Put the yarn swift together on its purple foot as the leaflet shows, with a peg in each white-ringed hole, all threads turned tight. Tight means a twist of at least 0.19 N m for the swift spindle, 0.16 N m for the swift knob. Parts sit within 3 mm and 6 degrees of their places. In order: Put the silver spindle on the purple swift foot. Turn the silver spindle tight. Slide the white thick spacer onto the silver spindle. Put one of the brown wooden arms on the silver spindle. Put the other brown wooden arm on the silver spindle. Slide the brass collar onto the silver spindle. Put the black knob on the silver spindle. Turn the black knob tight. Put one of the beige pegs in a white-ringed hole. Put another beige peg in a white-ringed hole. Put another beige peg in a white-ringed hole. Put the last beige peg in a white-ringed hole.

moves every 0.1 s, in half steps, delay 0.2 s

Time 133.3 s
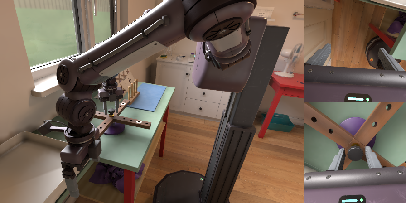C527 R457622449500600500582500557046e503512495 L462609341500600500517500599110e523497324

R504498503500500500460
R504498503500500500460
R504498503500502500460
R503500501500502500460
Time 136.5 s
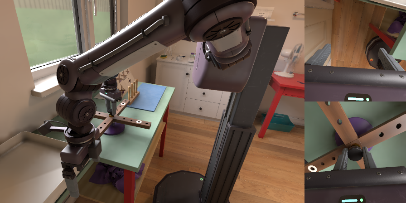C527 R457622449500600500436500577032e503526501 L462609341500600500517500599110e523497324

R504498503500606500500
R504498503501606502500e501524497
R504498503500600500500
R504498503500560500500
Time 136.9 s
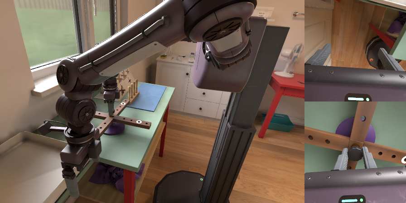C527 R457622449500600500503500600032e503529502 L462609341500600500517500599110e523497324

R504498503501520502500
hold
R503498501500500500500
hold
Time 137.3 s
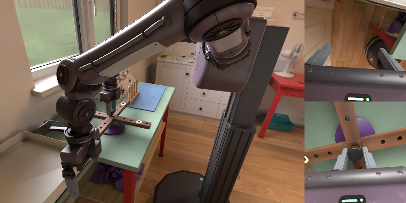C527 R457622449500600500540500592032e503531503 L462609341500600500517500599110e523497324

hold
R504498503500500500514
hold
hold
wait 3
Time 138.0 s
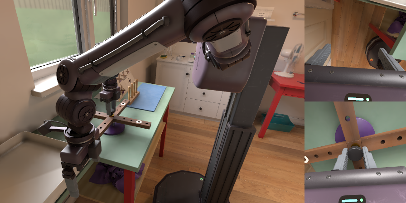C527 R457622449500600500540500592036e503531503 L462609341500600500517500599110e523497324

R503498501500492500500
R503498501500454500500
R503498501500414500500e498474488
R503498501500398500500e498460483
